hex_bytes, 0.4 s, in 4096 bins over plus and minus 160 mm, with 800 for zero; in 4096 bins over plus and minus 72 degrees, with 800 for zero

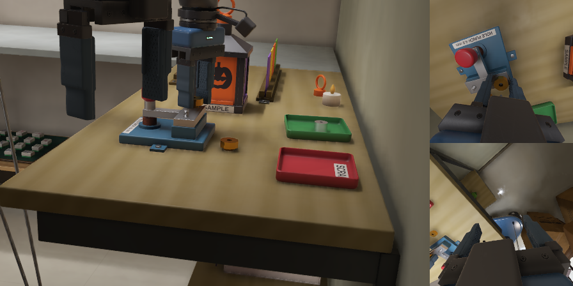R -87 123 521, 0 100 0, -56 0 -83, 94. L -25 215 921, -1 100 0, 60 1 80, 39. Camera 280, 1 31 95, 100 -5 0

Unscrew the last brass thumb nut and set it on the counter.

8008018008008008000008008008037FD804A919B7
